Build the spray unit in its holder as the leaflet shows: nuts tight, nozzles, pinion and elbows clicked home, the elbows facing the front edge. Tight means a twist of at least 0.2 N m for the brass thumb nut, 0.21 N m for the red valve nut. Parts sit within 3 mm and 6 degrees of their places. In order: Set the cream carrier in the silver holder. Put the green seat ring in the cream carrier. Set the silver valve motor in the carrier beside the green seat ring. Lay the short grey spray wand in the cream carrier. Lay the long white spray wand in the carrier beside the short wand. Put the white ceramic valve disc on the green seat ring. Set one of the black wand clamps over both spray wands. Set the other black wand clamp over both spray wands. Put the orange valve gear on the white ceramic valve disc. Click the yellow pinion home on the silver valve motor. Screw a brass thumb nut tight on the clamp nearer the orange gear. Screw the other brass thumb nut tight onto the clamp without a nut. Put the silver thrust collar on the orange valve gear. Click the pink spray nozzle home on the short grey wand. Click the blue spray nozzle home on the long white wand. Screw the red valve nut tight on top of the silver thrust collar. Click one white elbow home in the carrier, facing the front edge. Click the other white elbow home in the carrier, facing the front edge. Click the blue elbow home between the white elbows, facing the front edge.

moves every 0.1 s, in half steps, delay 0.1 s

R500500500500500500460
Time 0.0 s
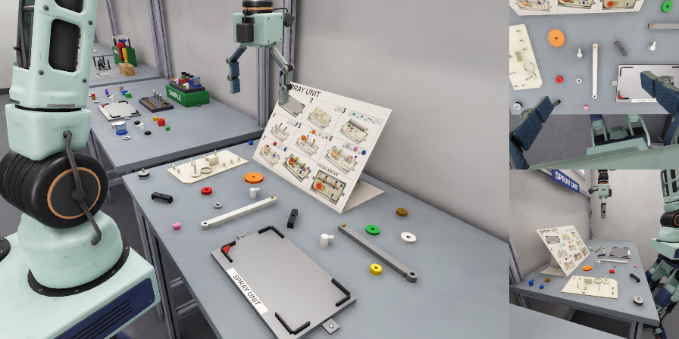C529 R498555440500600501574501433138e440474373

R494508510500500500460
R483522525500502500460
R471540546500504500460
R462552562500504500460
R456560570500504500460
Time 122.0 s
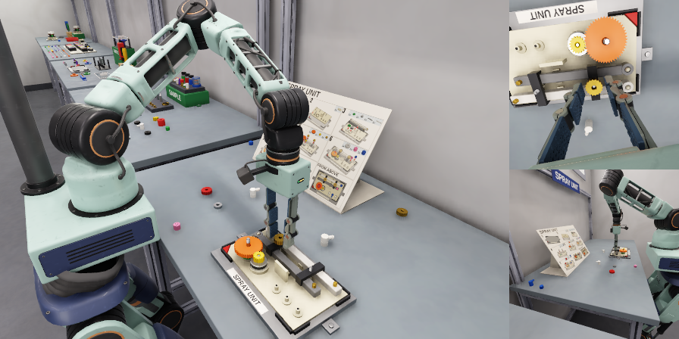C529 R508617389500600500426500568037e464515459

R500498500500380500500
R500498500500382500500e491456469
R500500500500382500500
R500500500500380500500e491458463
R500500500500380500500
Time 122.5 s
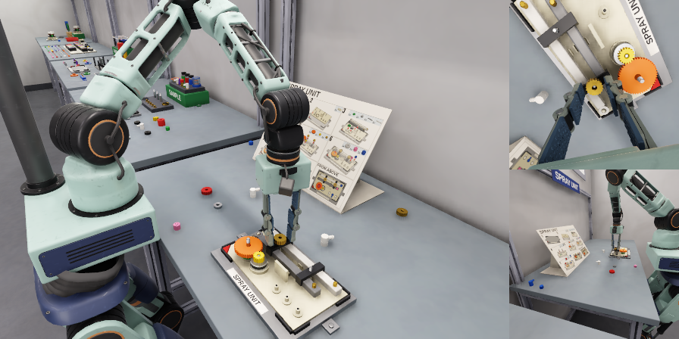C529 R508616389500600500403500474037e461503451

R500500500500382500500
R500500500500382500500e489460455
R499500497500382500500
R500500500500382500500e490466451
R500498500500380500500
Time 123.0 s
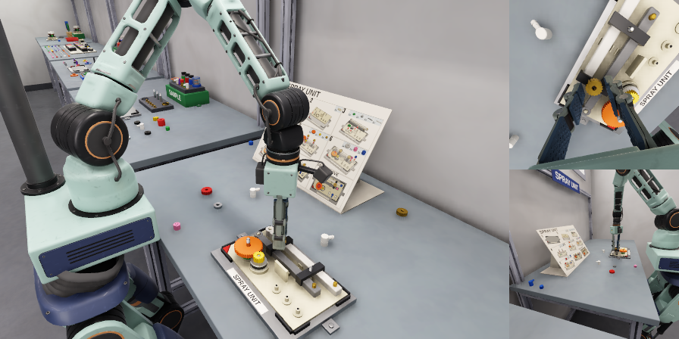C529 R508616389500600500481500402037e459492438

R500498500500380500500e492472452
R500500500500382500500
R500500500500390500463
R500500500500432500500
R500500500500474500500
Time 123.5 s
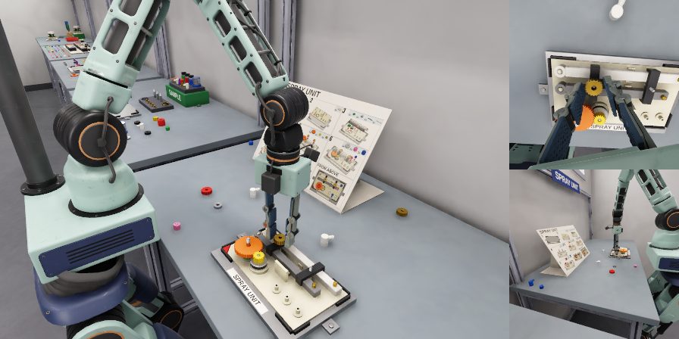C529 R508616389500600500583500445030e456484424

hold
hold
R500500500500502500500
R500500500500510500500
R500500500500550500500e505512527
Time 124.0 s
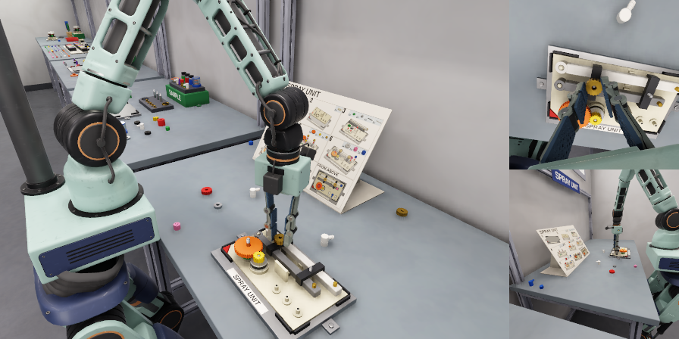C529 R508616389500600500585500448026e456483423

R500502500500594500500
R500502500500616500500
R500500500499620502500e510532554
R500500500499620502500
R500500500500618500500e511538554
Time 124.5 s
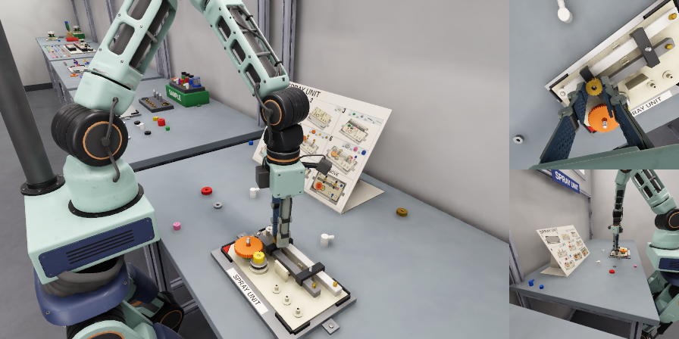C529 R508616389500600500510500401026e458488433

R500500500498618499500
R500500500498620499500
R500500500500620500500e511546550
R500500500500620500500
R500500500500618500500
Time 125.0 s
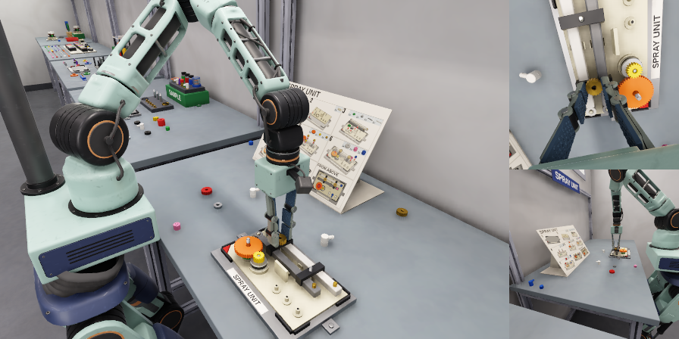C529 R508616389500600500415500447026e460499447

R500500500499620502500e509548540
R500500500499620502500
R500500500499618502500e510548534
R500500500500618500500
R500500500500618500500e509546527
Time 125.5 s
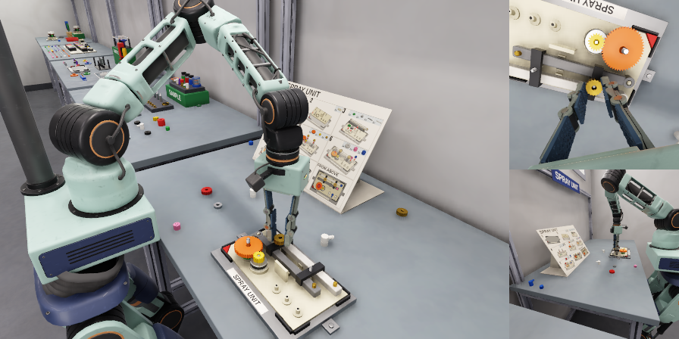C529 R508616389500600500410500544026e463512457

R500500500500620500500
R500500500500620500500
R500502500500618500500e509542518
R500502500500618500500
R500502500500620500500e509542513
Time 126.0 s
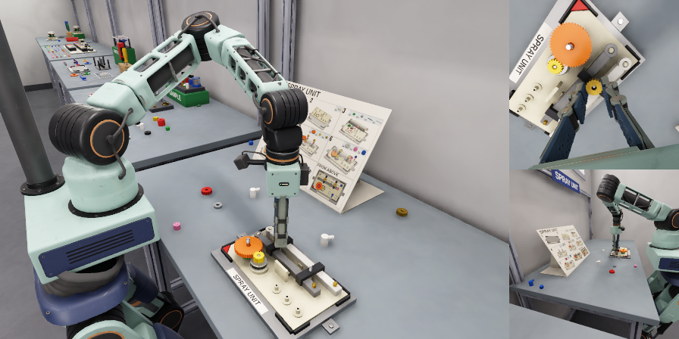C529 R508617389500600500511500599026e465523463

R500502500500612500500
R500502500500570500500
R500502500500526500500
hold
hold
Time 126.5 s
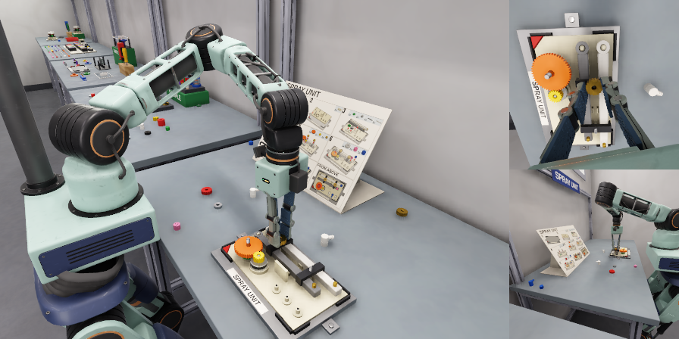C529 R508617388500600500569500572026e466530466

R500502500500500500511
hold
hold
R500500500
R500500500500492500500
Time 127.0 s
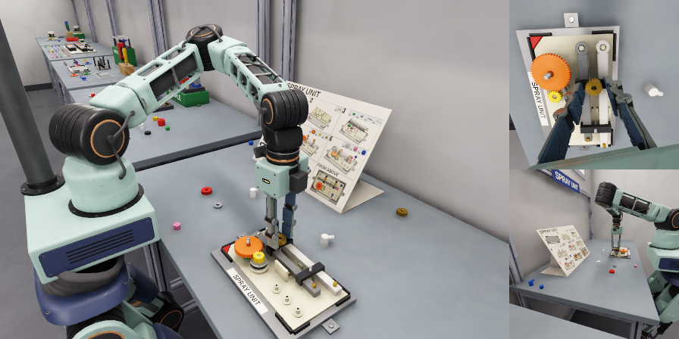C529 R508617389500600500570500572037e466530466

R500500500500452500500e500490496
R500498500500410500500
R500498500500392500500e495468487
R500500500500388500500
R500500500500386500500e494466484
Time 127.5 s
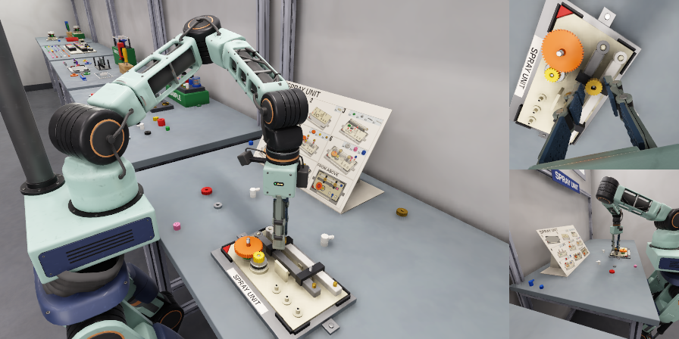C529 R508617389500600500511500599037e465525464

R500498500500386500500
R500500500500388500500e493462481
R500500500500388500500
R500500500500388500500e491460478
R500498500500386500500
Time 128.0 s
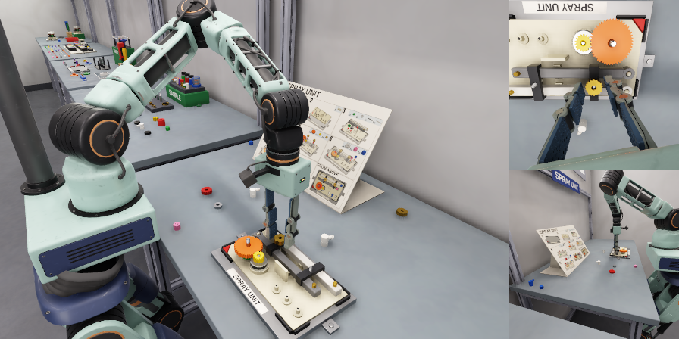C529 R508617389500600500419500558037e464514459

R500500500500386500500e491460473
R501500498500386500500
R501500498500388500500e491460469
R500498500500388500500
R500500500500388500500
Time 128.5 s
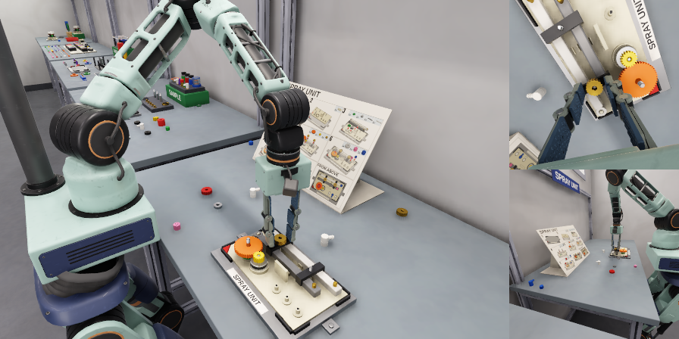C529 R508617389500600500410500457037e461503450

R500500500500388500500e491460460
R500500500500388500500
R500500500500388500500e491464458
R501500498500386500500
R500500500500386500500
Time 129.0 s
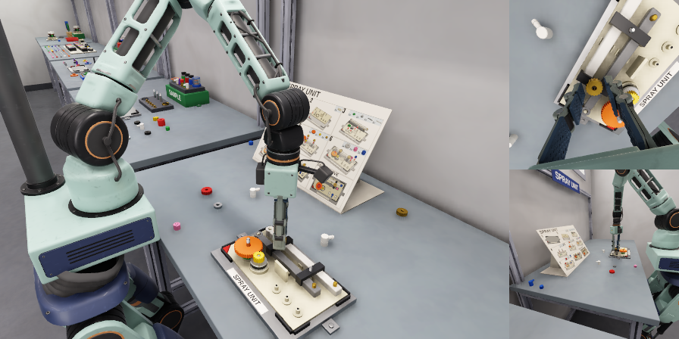C529 R508616389500600500494500400037e459492439

R500498500500388500500e490472455
R498498499500388500500
R500500500500388500500
R500500500500394500463e495482460
R500500500500434500500
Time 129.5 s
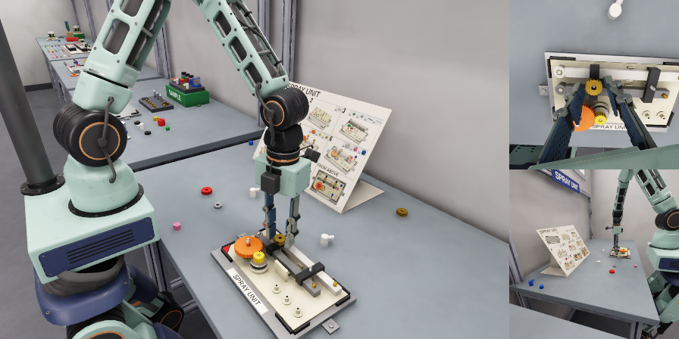C529 R508616389500600500584500445037e457484425

R500500500500476500500
hold
hold
hold
R500500500500510500500
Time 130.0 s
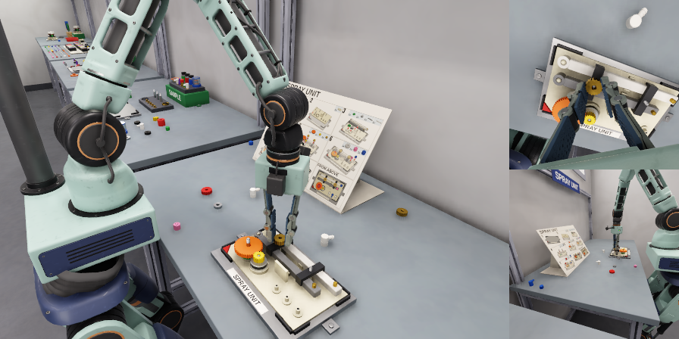C529 R508616389500600500593500463026e456483423

R500500500500550500500
R500500500500594500500
R500500500500612500500e509526551
R500500500500618500500
R502500501499618502500
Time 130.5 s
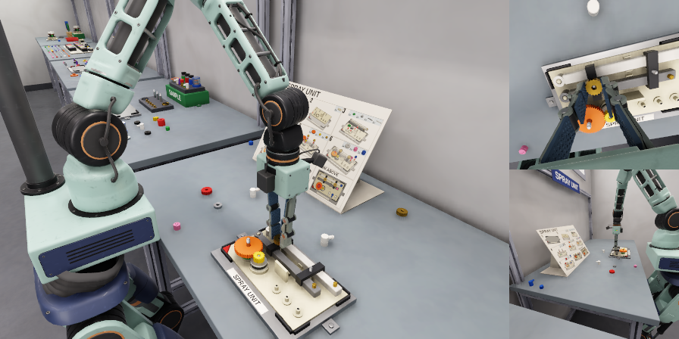C529 R508616389500600500548500412026e457486429

R502500501499618502500e510536554
R502500501498618499500
R502500501498618499500e510540554
R502500501498616499500
R502500501498618499500e510546549
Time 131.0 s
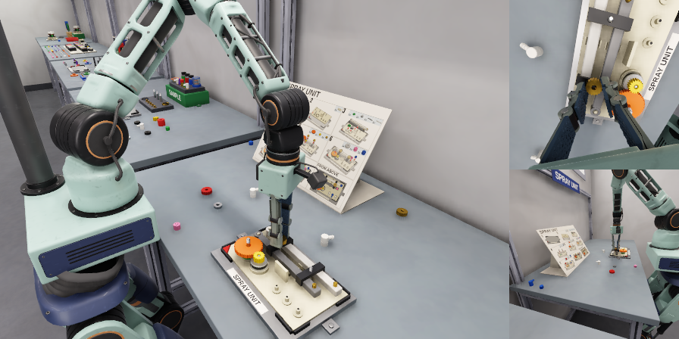C529 R508616389500600500443500418026e460496443

R500500500500618500500
R500500500500618500500e509548542
R500500500500618500500
R500500500499618502500
R500500500499618502500e508546533
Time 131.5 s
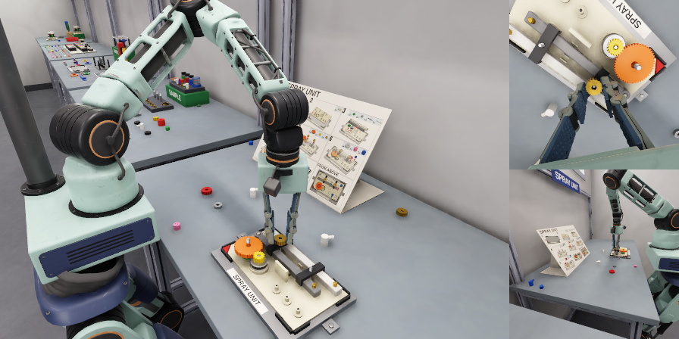C529 R508617389500600500400500504026e462508454

R500500500499618502500
R500500500499618502500e509546527
R500500500500618500500
R500500500500618500500e509544522
R499500502500614500500
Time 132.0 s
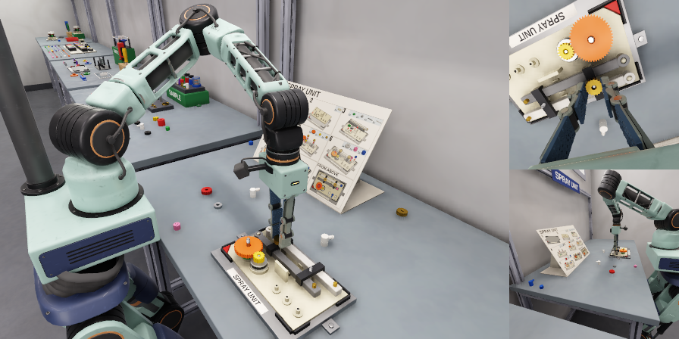C529 R508617389500600500468500595026e464519461

R499500502500586500500
R499500502500552500500
R499500502500528500500
Re502510501
hold
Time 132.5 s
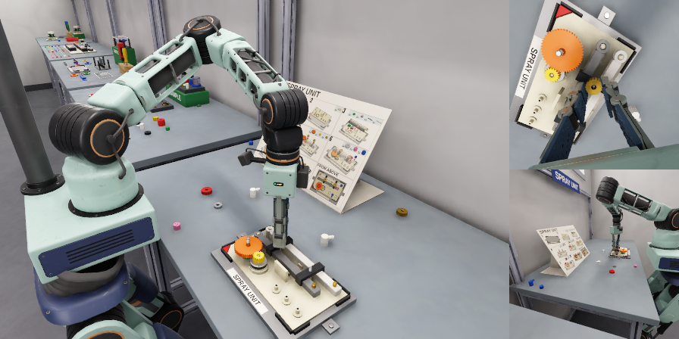C529 R508617388500600500523500597026e465525464

hold
R499500502502516501500
R499502502502528501500
R499502502500522500500
hold
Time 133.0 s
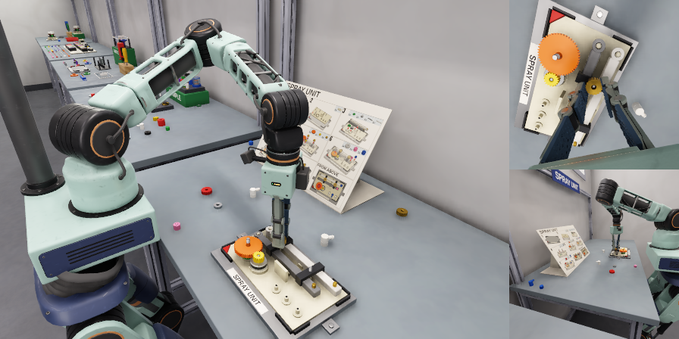C529 R508617388500600500533500594026e466527464

hold
R499500502502500501512
hold
hold
hold
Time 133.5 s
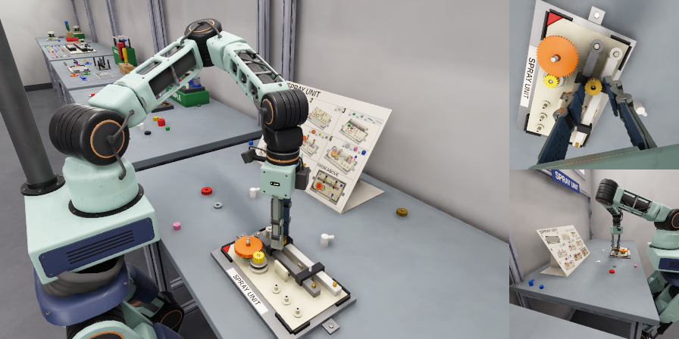C529 R508617389500600500536500593037e466527464

R500498500
R502478501500498500500
R507456503500490500500
R525456512499464502500e491478496
R546468520500438504506e503484490
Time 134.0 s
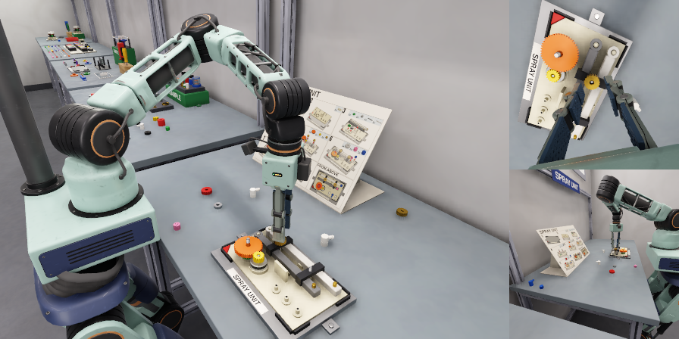C529 R509611389500600500530500595038e464524464

R558486526499422506500e510486485
R561498525499418506500e512490484
R562502528500416504500e514494485
R564502529498416504500e513496486
R562504528498418504500e512498488
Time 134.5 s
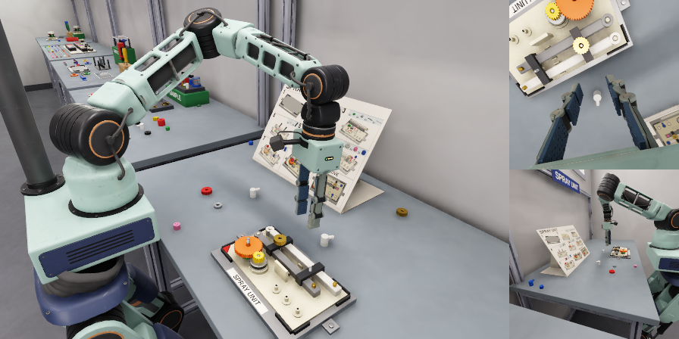C529 R525608397495600498458500591044e467521460

R562504528498416504500e512500488
R563504526496416503500e512500488
R564502529497416501500e511500490
R564502529497416501500e511500490
R563504526496416500500e511500490
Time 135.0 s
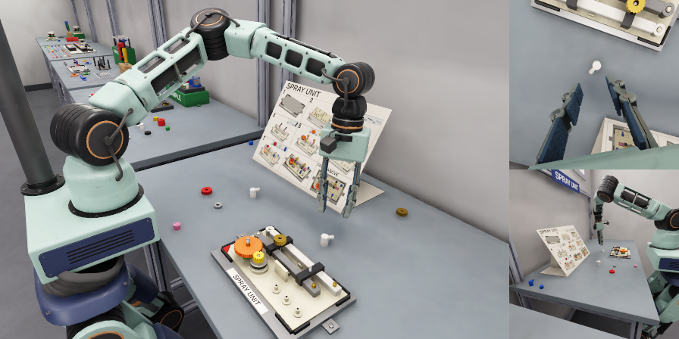C529 R543609404496600491406499533044e471521457

R564504529496416498500e510500489
R564502529496416498500
R564502529496416498500
R565502527495416497500
R564504529497418496500e515500483
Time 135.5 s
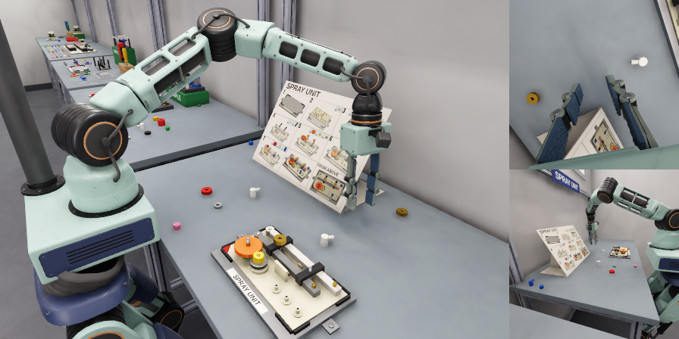C529 R560610412505599487410499456044e475521453

R562504528497418496500e519500480
R564504529498416495500e521498475
R564502529498416495500e521498470
R564502529500416496500e525500461
R562504528500416496500e533504456
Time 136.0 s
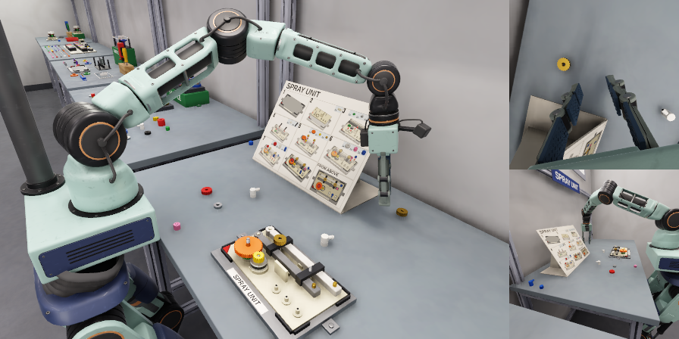C529 R577611420517598494468499405044e481522447

R562506528501418494500e536512453
R558510528503424495500e539522452
R545518522502450496500
R531524513501476498500
R514518507501492498500
